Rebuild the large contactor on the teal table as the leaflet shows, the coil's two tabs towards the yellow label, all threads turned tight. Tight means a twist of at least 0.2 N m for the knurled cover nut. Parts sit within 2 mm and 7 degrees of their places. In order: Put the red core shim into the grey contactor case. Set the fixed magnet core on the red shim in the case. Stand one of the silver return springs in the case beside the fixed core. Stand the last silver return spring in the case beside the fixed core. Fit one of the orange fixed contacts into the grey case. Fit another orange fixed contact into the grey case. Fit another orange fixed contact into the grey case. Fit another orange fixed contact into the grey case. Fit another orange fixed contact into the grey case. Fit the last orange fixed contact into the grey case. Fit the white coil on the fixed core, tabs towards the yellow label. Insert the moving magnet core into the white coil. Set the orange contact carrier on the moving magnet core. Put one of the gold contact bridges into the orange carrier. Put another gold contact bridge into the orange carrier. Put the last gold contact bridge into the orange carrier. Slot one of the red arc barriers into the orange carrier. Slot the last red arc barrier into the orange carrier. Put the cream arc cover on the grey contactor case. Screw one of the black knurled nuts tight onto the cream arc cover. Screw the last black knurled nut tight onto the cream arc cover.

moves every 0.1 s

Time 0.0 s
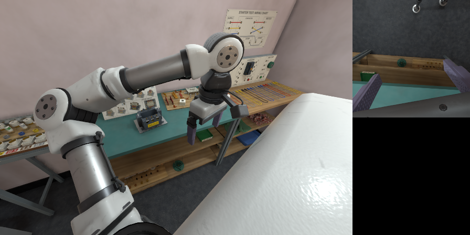C539 R522571314500600500423500436110e437542304 E460539

hold
hold
B501497500
B502494500
B503490499
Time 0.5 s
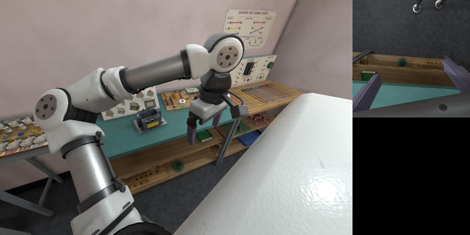C539 R522571314500600500423500436110e437542304 E460539

B504487499
B505484499
B506482499
B507479499
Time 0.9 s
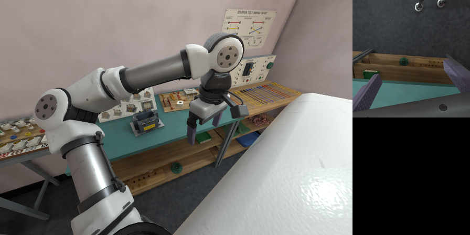C539 R522571314500600500423500436110e437542303 E460539

B508476499
B509474499
B510471499
B511469499
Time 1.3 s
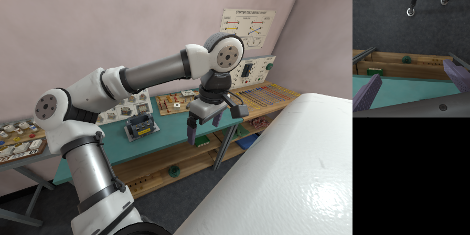C539 R522571314500600500423500436110e436542303 E460539

B511467498
B511465498
B512462498
B513460498
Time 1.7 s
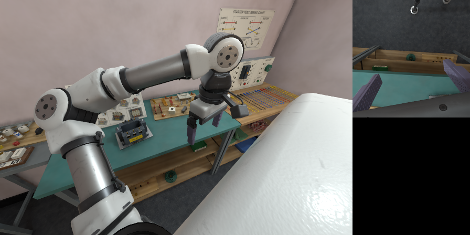C539 R522571314500600500423500436110e436542302 E460539

B514459498
B514458498
B514457498
B515455498
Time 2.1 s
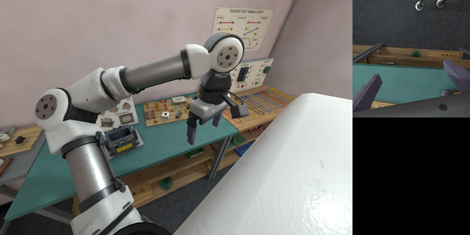C539 R522571314500600500423500436110e437542304 E460539

B515454498
B515454497
B515454497
B516454498
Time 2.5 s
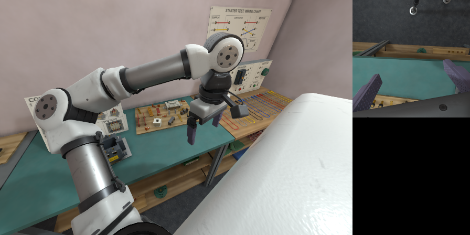C539 R522571314500600500423500436110e437542304 E460539

B516453498
B515454498
B515454498
B515455498
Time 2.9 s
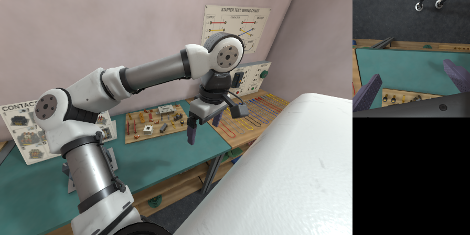C539 R522571314500600500423500436110e436542302 E460539

B515455497
B514457497
B514458498
B513460498
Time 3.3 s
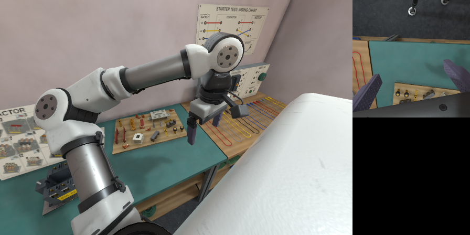C539 R522571314500600500423500436110e436542302 E460539

B513461498
B512463498
B512464499
B511467499
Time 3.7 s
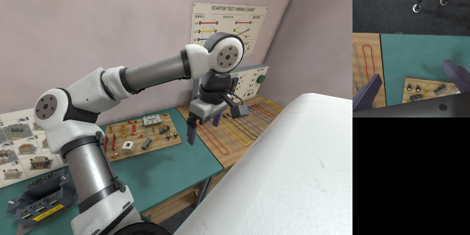C539 R522571314500600500423500436110e436542303 E460539

B510469498
B509471498
B509474499
B508477499
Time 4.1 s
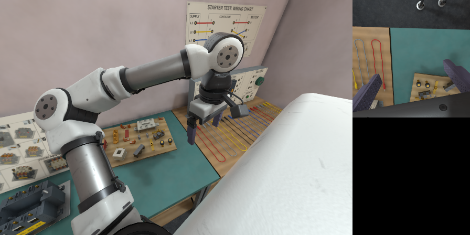C539 R522571314500600500423500436110e437542304 E460539

B507480499
B506482499
B505485499
B504488499
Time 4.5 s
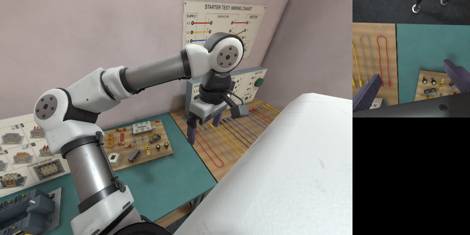C539 R522571314500600500423500436110e437542303 E460539

B503491500
B502494500
hold
hold
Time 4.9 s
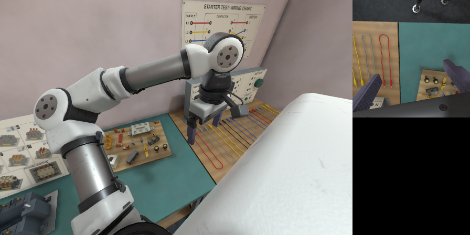C539 R522571314500600500423500436110e437542304 E460539

hold
E505501
E524503
E554507
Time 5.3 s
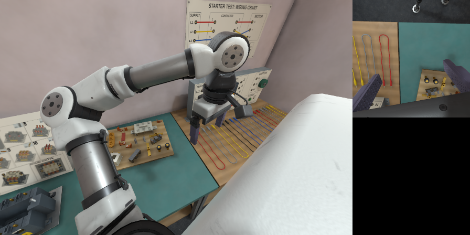C540 R526571313500600500420500440110e441542307 E463540

E588511
E618515
E637518
E643519
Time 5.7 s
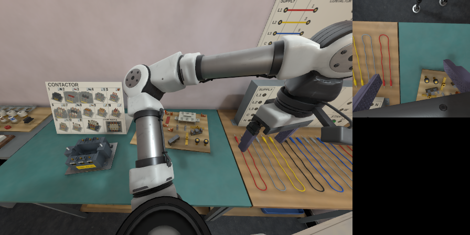C543 R563569291500600500401500485110e485540326 E491543

E634517
E612514
E579510
hold
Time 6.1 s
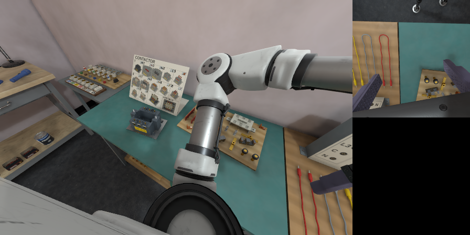C547 R585568256500600500405500530110e530539322 E517547

hold
hold
hold
hold
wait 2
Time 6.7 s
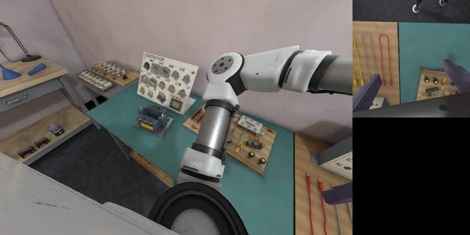C547 R586568253500600500406500534110e534539321 E520547

R499503509500502500460
R498506521500503500460
R497509533500504500460
R497511542500504500460e467511514
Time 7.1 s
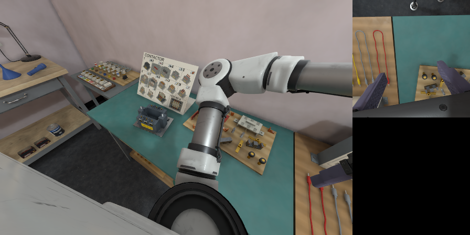C547 R585571263500600499408500538082e530544325 E520547

R496512549500504500460e455502511
R495512553500504500460e455503509
R496512555500505500469e458505507
R496513555501505500500e463505504
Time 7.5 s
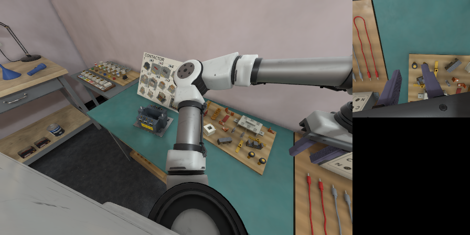C547 R583576286500600499410500544034e512546329 E520547

R495512554501504500500e466502501
R495512554501504500500e470502500
R496513555501504500500e477508502
R496514555500505500500e480507501
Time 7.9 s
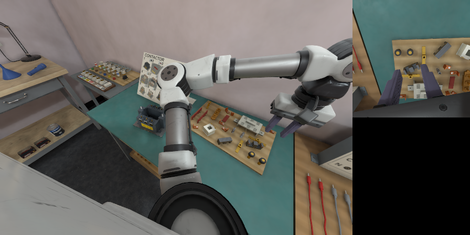C547 R582582309500600499413500550034e499549330 E520547

R496514554500505500500e482501498
R495513554501504500500e487503499
R496514554501504500500
R496515554501504500500
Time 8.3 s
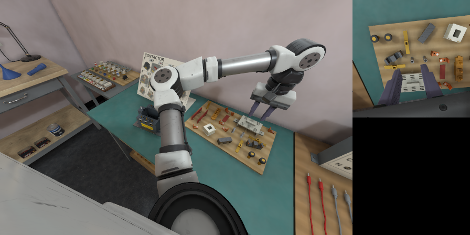C547 R580587332500600499417500555034e493551330 E520547

R496517553501504500500e496501500
R496517552501504500500e499497499
R496518552501505500500
R497520551500505500500
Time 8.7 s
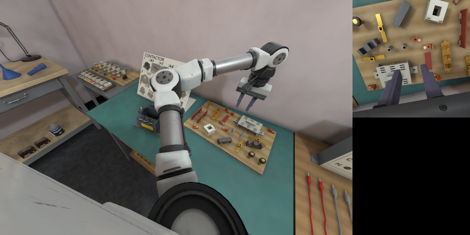C547 R578595354500600499420500561034e493553331 E520547

R498522547501504500500
R498523541501504500500
R499524531501504500500
R499524522500503500500
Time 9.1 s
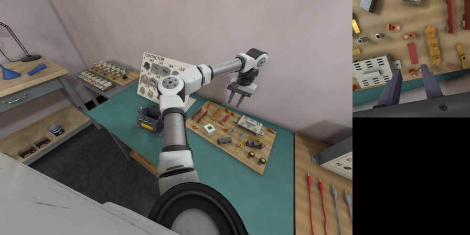C547 R577605370500600499424500565034e496560333 E520547

R500521512
R501516504501501499500
R501509500
hold
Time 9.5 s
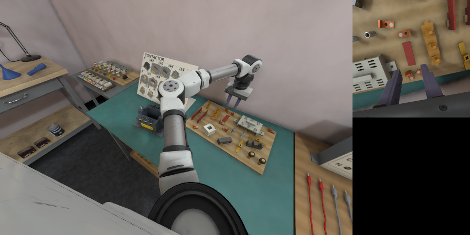C547 R577611372500600500425500566034e496563334 E520547

hold
R500500500
R500501500
R500507499
R501514497499500500500
R501522497
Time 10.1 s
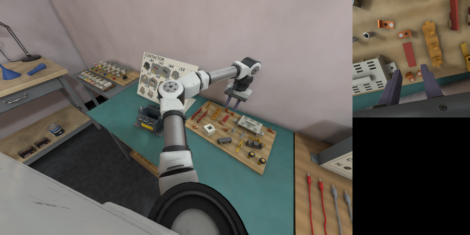C547 R577614372500600500425501566034e496565334 E520547

R500528497
R500531498
R500530499
R500527500
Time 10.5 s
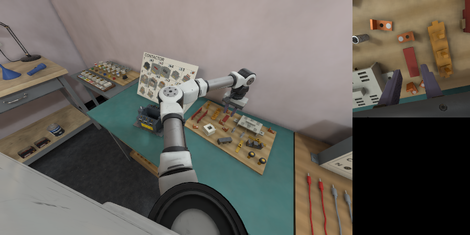C547 R578626371500600499425501566034e495571334 E520547

R499523500
R500516500
R500511500
R500506500
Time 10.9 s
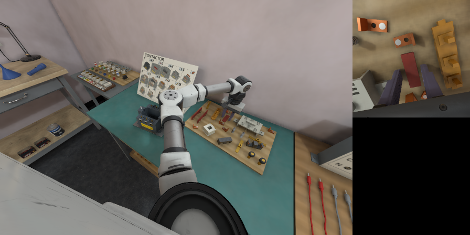C547 R577634371500600499425501566034e495575335 E520547

R500503500
R500501500
hold
hold
R500500500500500500479
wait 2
